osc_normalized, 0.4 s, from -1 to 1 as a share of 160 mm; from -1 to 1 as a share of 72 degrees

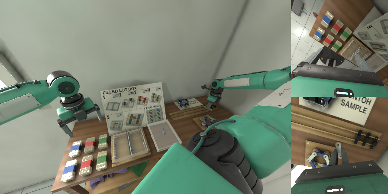R 196 -824 75, 0 -1 -100, 0 -100 1, 12. L 497 -64 235, 0 0 -100, 0 -100 0, 110. Base. Camera 117 -64 588, 59 -56 -58, -69 -73 0

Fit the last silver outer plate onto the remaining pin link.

[-0.326, 0.432, 0.004, 0.006, -0.001, 0.528, 1.00, 0.000, 0.000, 0.000, 0.000, 0.000, 0.000, -1.00, 0.000, 0.000, 0.000]
